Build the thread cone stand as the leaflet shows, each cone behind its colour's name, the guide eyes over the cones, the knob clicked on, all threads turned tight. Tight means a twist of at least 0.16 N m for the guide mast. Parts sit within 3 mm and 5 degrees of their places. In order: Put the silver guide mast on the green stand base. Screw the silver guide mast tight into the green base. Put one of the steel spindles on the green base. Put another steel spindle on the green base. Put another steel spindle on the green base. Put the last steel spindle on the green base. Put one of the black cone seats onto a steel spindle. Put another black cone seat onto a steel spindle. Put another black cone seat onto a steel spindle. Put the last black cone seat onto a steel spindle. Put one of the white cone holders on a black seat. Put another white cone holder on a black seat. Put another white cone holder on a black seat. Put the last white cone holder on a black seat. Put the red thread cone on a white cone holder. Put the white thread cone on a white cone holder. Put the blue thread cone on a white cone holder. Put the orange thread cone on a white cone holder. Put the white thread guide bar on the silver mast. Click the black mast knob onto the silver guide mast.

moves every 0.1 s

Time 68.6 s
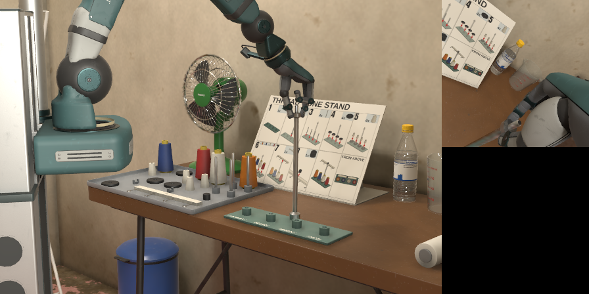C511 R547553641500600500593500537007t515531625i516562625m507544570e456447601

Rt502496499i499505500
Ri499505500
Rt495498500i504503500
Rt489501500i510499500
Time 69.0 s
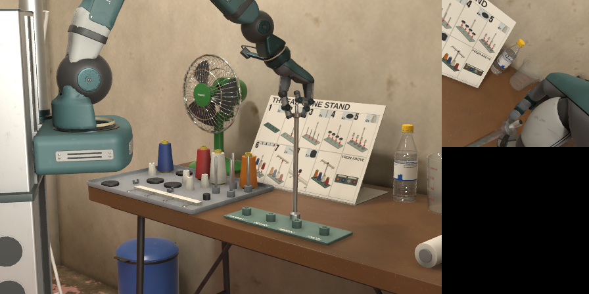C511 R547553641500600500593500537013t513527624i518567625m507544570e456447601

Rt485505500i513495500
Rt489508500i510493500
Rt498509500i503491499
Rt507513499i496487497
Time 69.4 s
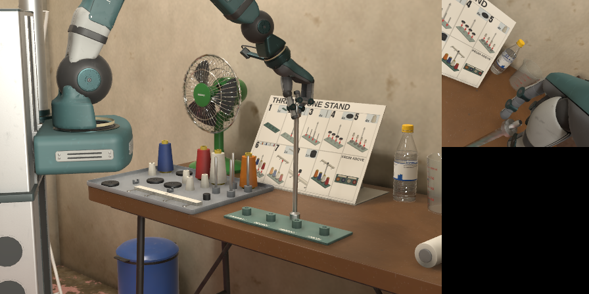C511 R547553641500600500593500537000t502536624i529558625m507544570e456447601

Rt512515497i493484494
Rt514510499i494489496
Rt513509498
Rt513510497i494489495
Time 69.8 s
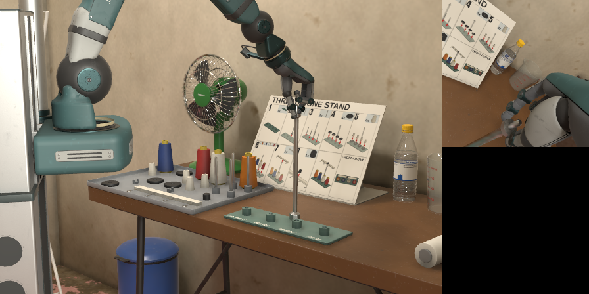C511 R547553641500600500593500537001t505535625i526558625m507544570e456447601

Rt513512496
Rt513514495i495487494
Rt513515495i495487494
Rt513516494
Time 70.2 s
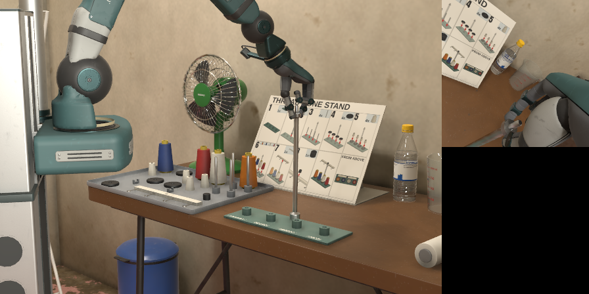C511 R547553641500600500593500537006t510532625i520561625m507544570e456447601

Ri497485494
Rt510518494
Rt504500500i498501500
Rt502497499i499504500
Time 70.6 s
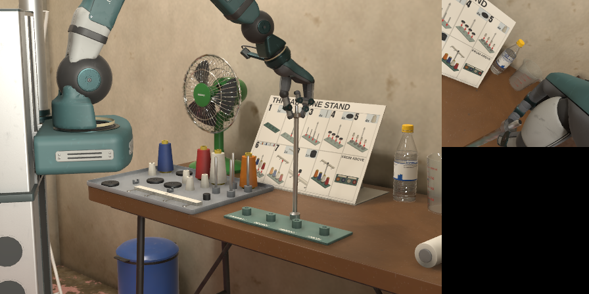C511 R547553641500600500593500537009t515530625i515563625m507544570e456447601

Rt501496499i499505500
Rt498497500i502503500
Rt491500500i508500500
Rt486504500i513496500
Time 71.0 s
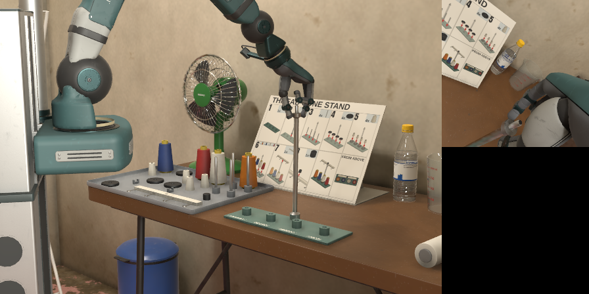C511 R547553641500600500593500537014t513527624i518567625m507544570e456447601

Rt486507500i512493500
Rt494508500i506492499
Rt504512499i498489498
Rt511515498i493486496
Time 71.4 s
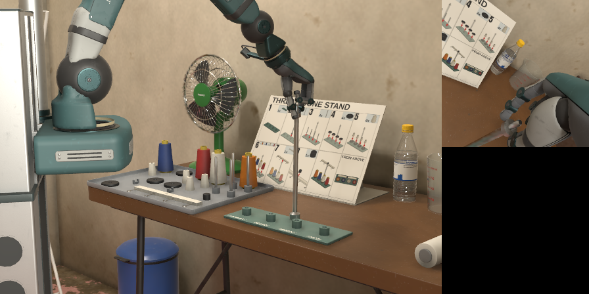C511 R547553641500600500593500537000t502536624i528557625m507544570e456447601

Rt512515497i493486495
Rt514510499i495489496
Rt514510498i495489496
Rt514511497i494489495
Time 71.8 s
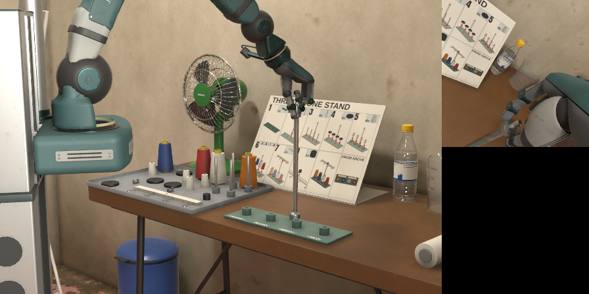C511 R547553641500600500593500537001t505535625i526558626m507544570e456447601

Rt514512496i494488494
Rt513514495i494487494
Rt513516494
Ri497485494
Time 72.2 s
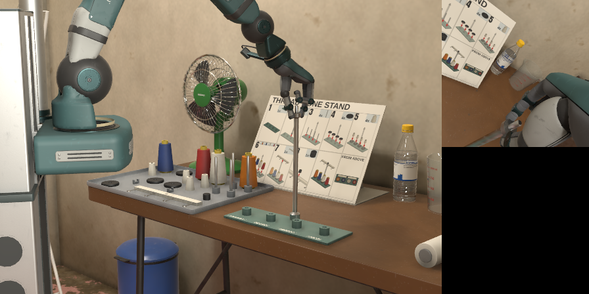C511 R547553641500600500593500537007t512531625i518561625m507544570e456447601

hold
Rt508519493
Rt502498499i499503500
Rt502496499i499505500
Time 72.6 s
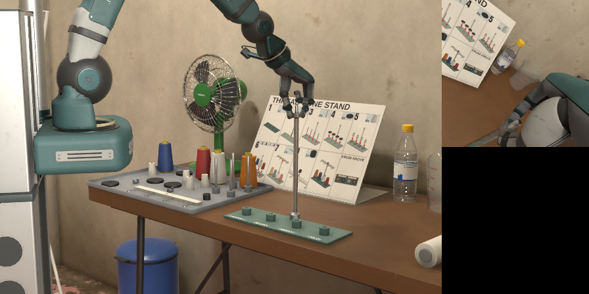C511 R547553641500600500593500537009t516530624i515564625m507544570e456447601

Rt500496500i500505500
Rt493498500i505502500
Rt487502500i511498500
Rt485506500i513494500
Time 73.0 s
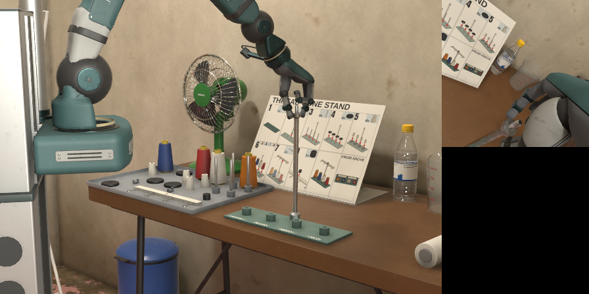C511 R547553641500600500593500537012t506528624i524565625m507544570e456447601

Rt491508500i509493500
Rt500510499i501491498
Rt509514498i495487496
Rt512515497i492484494
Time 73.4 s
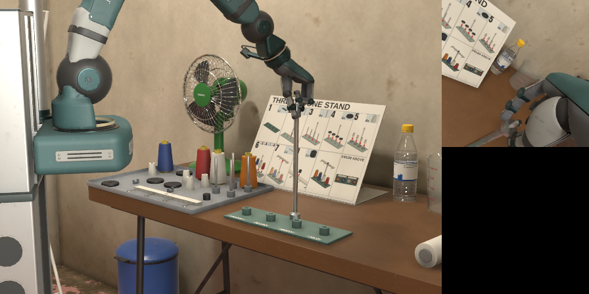C511 R547553641500600500593500537000t503537624i527557624m507544570e456447601

Rt513510499i494489497
Rt514510498i495489496
hold
Rt513512496i495488494
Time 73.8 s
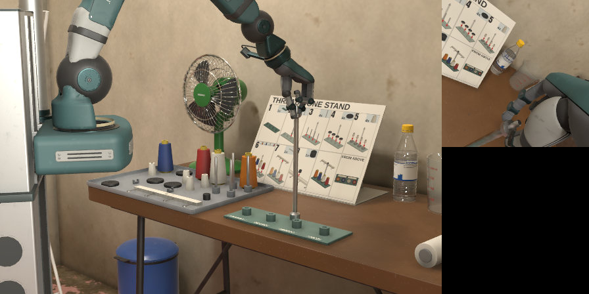C511 R547553641500600500593500537002t506534625i525558625m507544570e456447601

Rt513514495i494487494
Rt514515495
Rt512516494i496486494
Rt511518493
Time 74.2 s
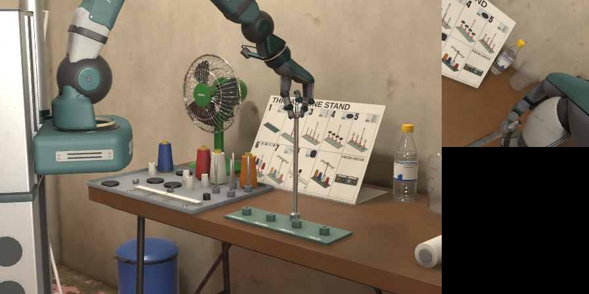C511 R547553641500600500593500537007t512531625i517562625m507544570e456447601

hold
Rt504500500i499501500
Rt502496500i499504500
Rt501496500i499505500
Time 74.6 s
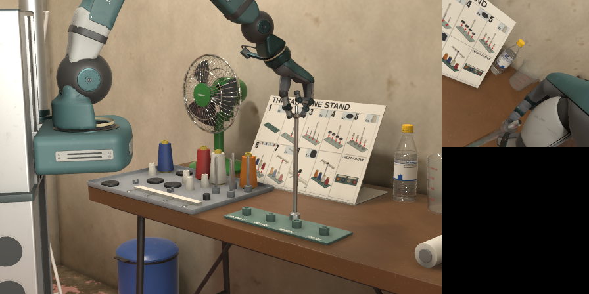C511 R547553641500600500593500537011t516529624i515565625m507544570e456447601

Rt496497500i503503500
Rt490501500i509500500
Rt486505500i513495500
Rt488507500i512493500
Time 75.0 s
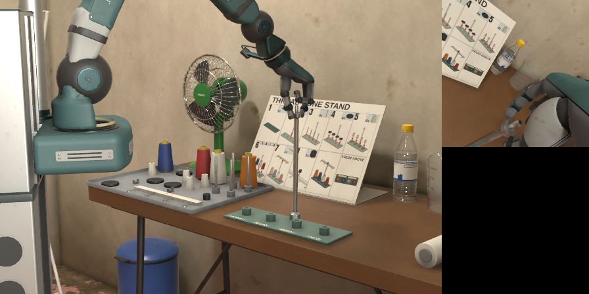C511 R547553641500600500593500537009t504530625i526564625m507544570e456447601

Rt496509499i505492499
Rt506512498i497488497
Rt512515497i493485495
Rt514510499i494488496
